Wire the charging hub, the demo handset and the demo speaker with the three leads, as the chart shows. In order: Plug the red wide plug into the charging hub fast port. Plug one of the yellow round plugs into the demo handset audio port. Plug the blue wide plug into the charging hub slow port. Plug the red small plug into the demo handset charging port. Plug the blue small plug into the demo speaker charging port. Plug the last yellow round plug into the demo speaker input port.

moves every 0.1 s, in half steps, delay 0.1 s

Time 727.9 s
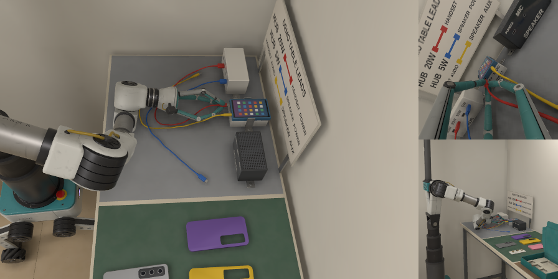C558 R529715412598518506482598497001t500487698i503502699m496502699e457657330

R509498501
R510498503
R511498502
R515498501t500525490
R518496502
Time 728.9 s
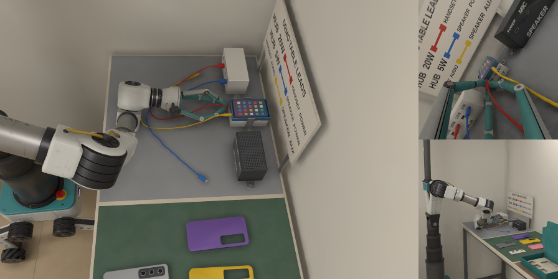C558 R532715413598518507482598497001t500489697i502504699m496504699e457657330

hold
hold
R509498501t500523491
R502498499
R496500499
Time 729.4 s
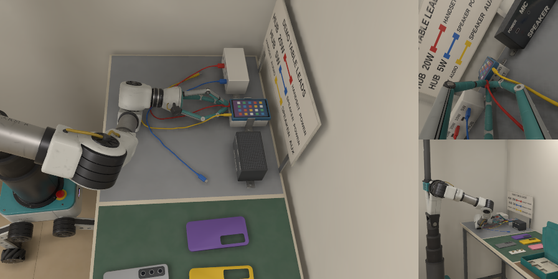C558 R532715413598518507482598497001t500489697i502504699m496504699e457657330

R492500501
R490500502
hold
Rm532481481
hold
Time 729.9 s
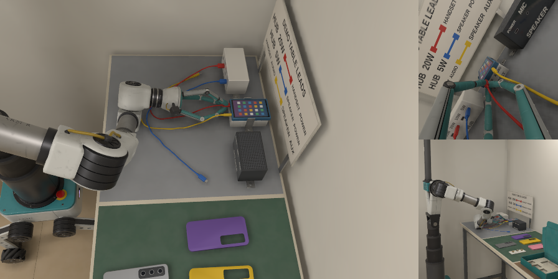C558 R532715412598518506482598497001t500488698i502503699m496503699e457657330

hold
Rt500521492i473482484m528484484
Rt500508497i490493493m511493493
Rt500493501i511505499m491505499
Rt500488502i518509501m484509501
Rt500488502
Ri511506502m490506502
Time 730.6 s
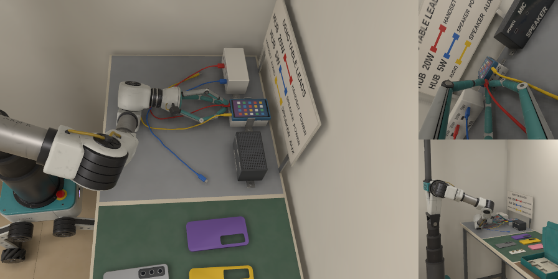C558 R531715413598518506482598497025t500479699i515509699m485509699e457657330

Rt500499500i504502500
hold
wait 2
R492492501
R480484499499500503500
R471472498499500509500e508474480
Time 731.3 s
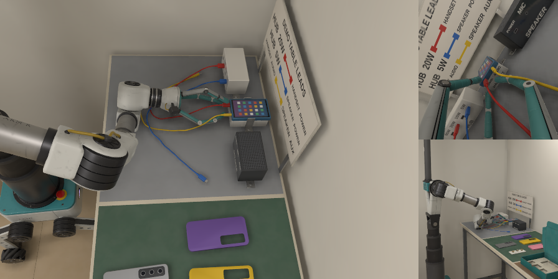C558 R531715412598518506482598497036t500475700i521512699m479512700e457657330

R471460498497500522500
R477448500498500535500
R479442501499500545500
R477438500499498549500
R470436500498498552500i500499500
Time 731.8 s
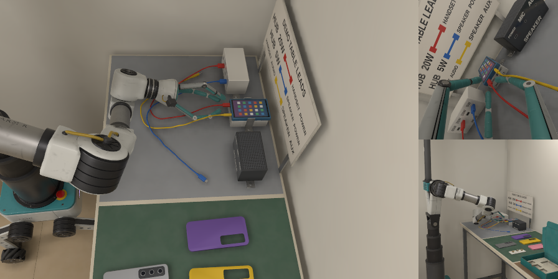C558 R527710412594533506467594497036t500475700i521513699m479512700e459650325

R457438499498500552500
R442440498496500553500
R436448500496502546500
R444456497497502537500e506448487
R458470501497502527500
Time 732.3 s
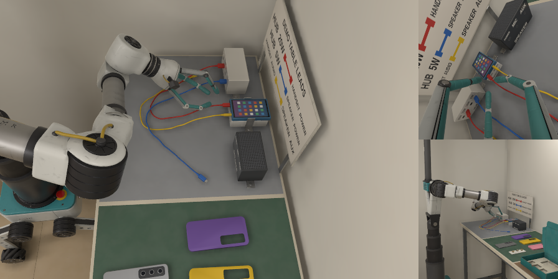C558 R518701411578562506438578495036t500475700i521512699m479512700e461637318

R475484501
hold
hold
hold
hold
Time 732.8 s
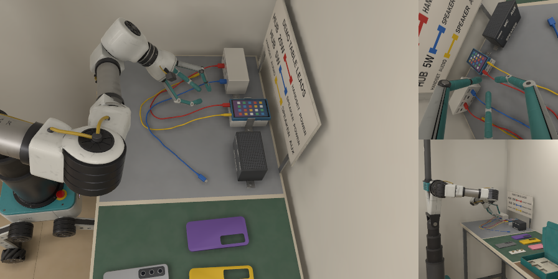C558 R513698411570571505429571495036t500475700i521512699m479512700e461632318

R496498489500506500500
R494502472501512497500
R488506445501524497500
R485512418501532496500
R482514398499542496500
R480516386498548494500
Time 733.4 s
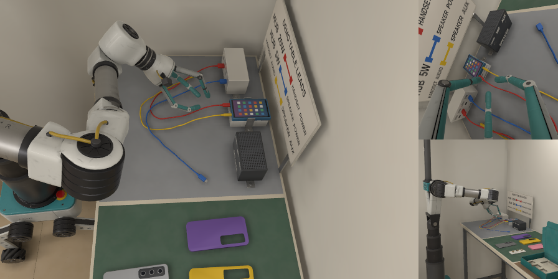C558 R511699402571570497430571504036t500475700i521512699m479512700e460634314

R481516379498552494500
R480518375498552494500e483520459
R482516375498554494500
R480518375496552495500
R481518379497552497500
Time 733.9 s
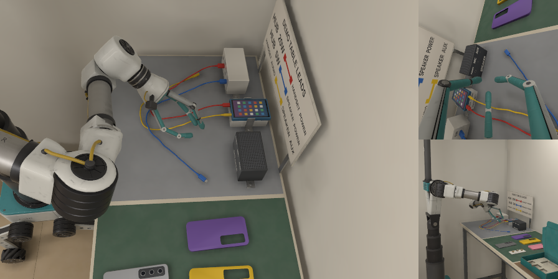C558 R508703377568568473438574526036t500475700i521512699m479512700e457639306

R483516389497548497500
R486512409497538497500e488500473
R489508436497528497500e497478480
R493502462497518499500
hold
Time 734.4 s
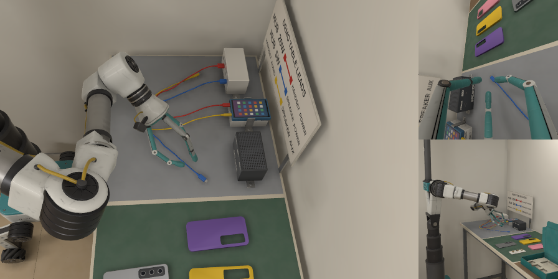C558 R505706357560566455448575540036t500475700i521512699m479512700e455639301

hold
R497498499
hold
hold
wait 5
R511506500t500502500i498499500m502498500
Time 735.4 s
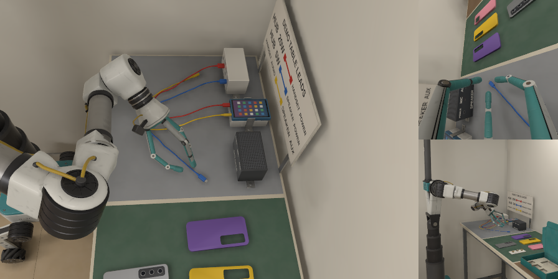C558 R504706355558566452449575541036t500475700i521512699m479512700e455638301

R525518499500502500500t500505500i496498500m505497500
R544534499t500505500i496498500
R556546497500504500500t500501500i499500500m501499500
R551552494t500506498i492495497m508495497
R539554490t500502500i498499500m501499500
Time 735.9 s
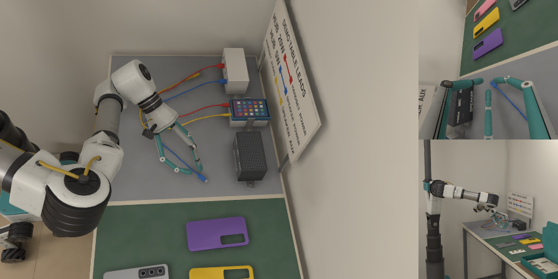C558 R512712354557566451450575542025t500481699i516509699m484509699e455640303

R523548492t500504499i495497499m506497498
R511538494t500508498i491495497m510494497
R504528499t500499501i502501501m498502501
R500522500
R498514501t500494502
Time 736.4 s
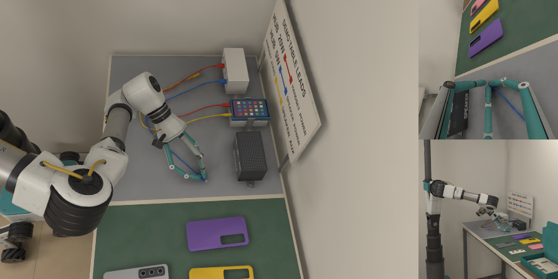C558 R515720353557566451450575542013t500486699i511506698m490506698e455643304

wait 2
Rm498502501
Ri501503501m497503501
hold
R498502501t500503500i498501501m501501501
R498506501t500505500i496499501m503499501
R498510501t500505500
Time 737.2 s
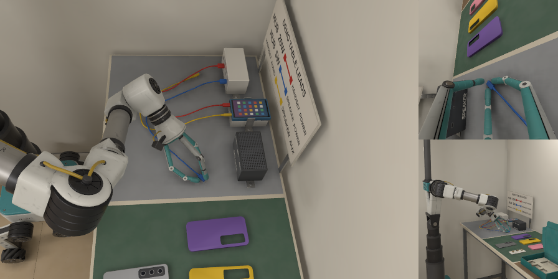C558 R515721353557566451450575542016t500485700i513506699m487506699e455644304

Rt500505500i495499500m504499500
R498504501t500502499i497501499
R496494501t500504498i492500498m507500498
R494482502t500503498m507500498
R491468505t500503499i493500498
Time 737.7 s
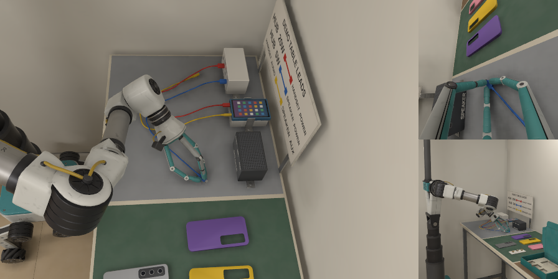C558 R515722353557566451450575542008t500491698i511503699m489502699e455644304

R491456512e506476498
R494446525
R503438544
R514434567
R527432586
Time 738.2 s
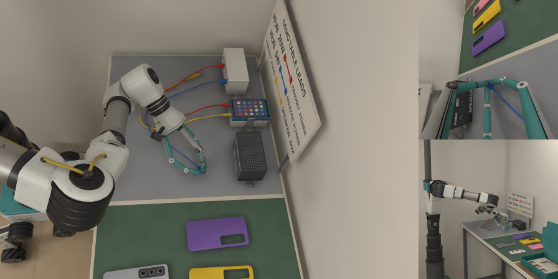C558 R515713357558566452450575543007t500493698i511503699m489503699e456641305

R534432598501500502500
R540434605
R549444599
R558456589
R570476570
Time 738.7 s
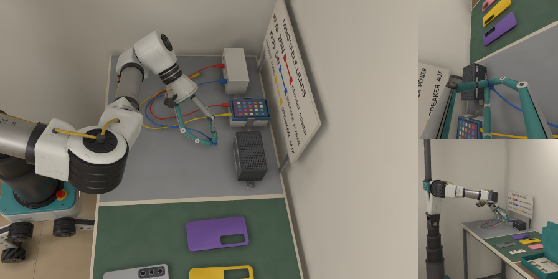C558 R524701376557567451449575543007t500493698i511503699m489503699e462636324

R576492551502500499500
R572504535
R564506524e504494539
R542506515e501498525
Re500496513
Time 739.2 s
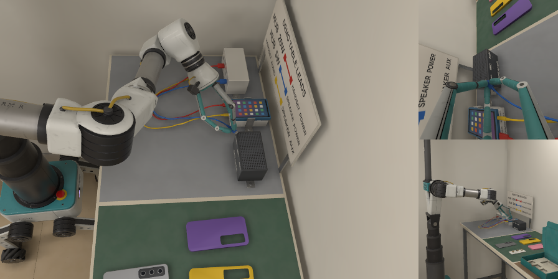C558 R537701384556567452449574543007t500493698i511503699m489503699e463635335

hold
hold
hold
R498496501
hold
hold
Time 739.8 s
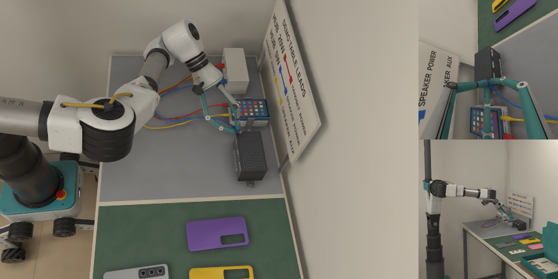C558 R538702384557567452449574543007t500493698i511503699m489503699e463635335

R501502497503496503500
R504506494506494506500
R504512494
R501516497
R498514501503498501500
